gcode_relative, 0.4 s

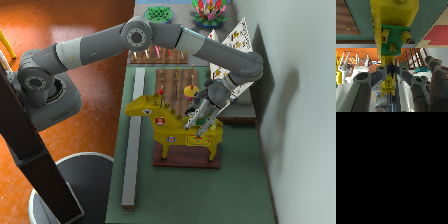R 488 -355 309, -64 29 -71, -52 -85 12, 0, tips 0 -11 175, 30 95 176, 0 9 177, -30 94 176. Base. Camera -23 -949 1266, 35 52 -78, 82 -57 -1

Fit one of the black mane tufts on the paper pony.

G91 G1 X-4.3 Y3.8 Z-3.6 A0.5 B-0.2 C-0.6 S0.6
